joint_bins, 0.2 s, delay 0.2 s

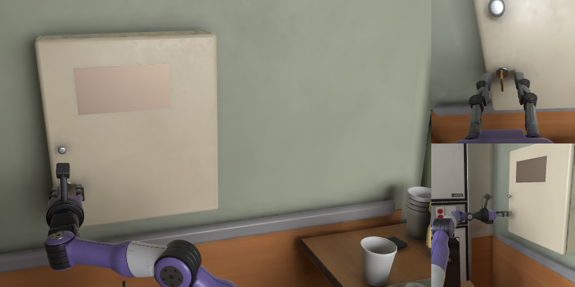R joints -17 42 54 62 -3 6, 540 -76 1110, 71 -71 0, -71 -71 0, 36. Camera -206 568 1519, 48 -82 -31, -87 -50 -1

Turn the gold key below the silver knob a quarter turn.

128 128 128 128 128 128 0
